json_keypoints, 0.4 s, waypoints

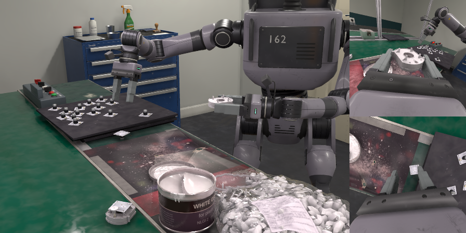R 388 -560 921, 34 -10 -94, -29 -96 -1, 51. L 492 -204 946, 3 -100 4, -100 -3 1, 77. Camera 1697 -38 1311, -92 -24 -32, -24 97 -3
{"right": {"points": [348.0, -548.5, 1033.0, 398.8, -526.1, 920.8, 378.0, -594.4, 920.4]}, "left": {"points": [488.3, -84.3, 941.3, 443.0, -205.5, 946.2, 540.1, -202.9, 945.3]}}

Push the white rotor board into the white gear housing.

{"right": {"points": [344.3, -567.1, 932.5, 395.8, -547.7, 820.1, 372.5, -615.2, 820.4]}, "left": {"points": [488.2, -84.4, 941.4, 447.1, -205.5, 946.2, 536.0, -203.1, 945.3]}}
